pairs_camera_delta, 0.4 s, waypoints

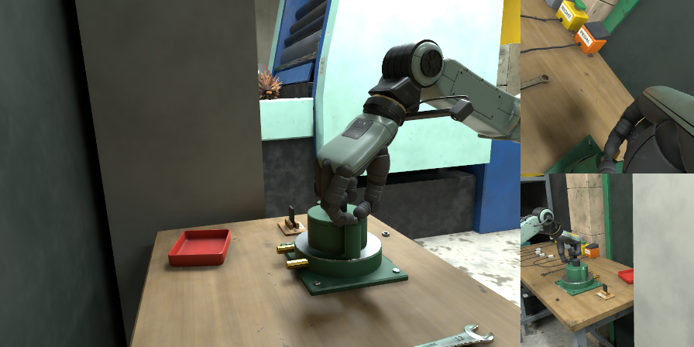R 139 75 543, 0 95 30, -86 15 -48, 0, tips 22 42 129, 25 69 130, 8 52 81, -13 49 73. Camera 1110, -5 -98 -21

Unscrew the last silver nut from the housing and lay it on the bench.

position x=-1 y=+0 z=-2 rotation rx=-1.5 ry=-26.9 rz=-6.1 thumb thumb_x=+1 thumb_y=+5 thumb_z=-2 index index_x=+1 index_y=-4 index_z=-2 middle middle_x=+0 middle_y=+0 middle_z=-3 ring ring_x=+0 ring_y=+1 ring_z=-3
